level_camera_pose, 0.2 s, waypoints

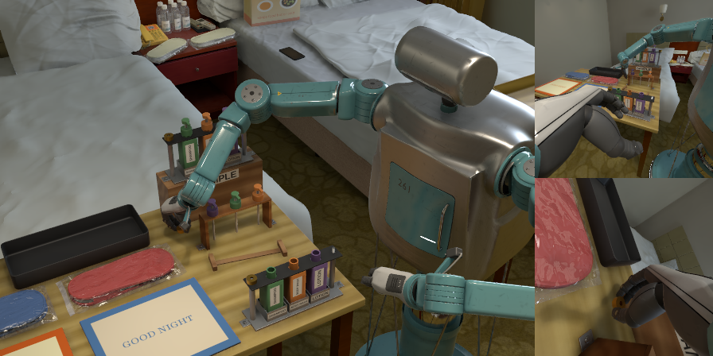R -252 1169 1472, 15 96 23, -84 0 54, 17, tips 15 32 123, 23 65 125, 6 64 124. L 250 971 1022, 23 76 60, 93 1 -37, 58, tips 15 -10 124, 24 -83 125, 7 -83 125. Base. Camera 1220, -1 56 83, 100 1 0
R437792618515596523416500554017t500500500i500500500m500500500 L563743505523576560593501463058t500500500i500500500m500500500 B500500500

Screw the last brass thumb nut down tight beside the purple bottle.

R438782616511596525408500540003t502516494i498490497m500493497 L563743506523577560593501463058
